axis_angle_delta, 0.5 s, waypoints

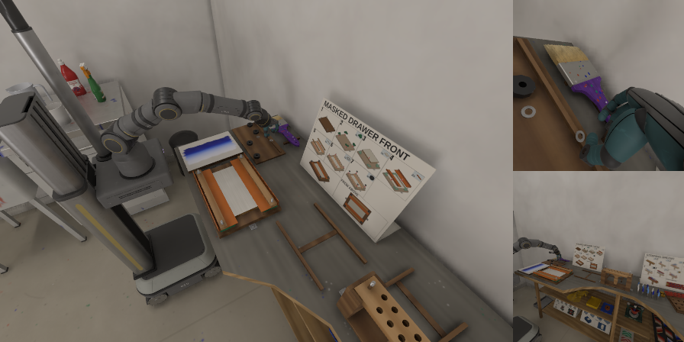R 660 -108 48, 3 2 -100, 96 26 3, 12, tips 15 22 90, 14 57 92, 6 36 63. Base. Camera 228 -887 703, 28 65 -71, 89 -45 -5

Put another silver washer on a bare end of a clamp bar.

position: -0.1 -0.1 -3.6; rotation: -0.90 -0.40 -0.19 0.8; gripper: 1.2; thumb: 0.0 0.0 0.0; index: 0.0 -0.1 0.0; middle: 0.0 0.0 0.0
base: 0.0 0.0 0.0
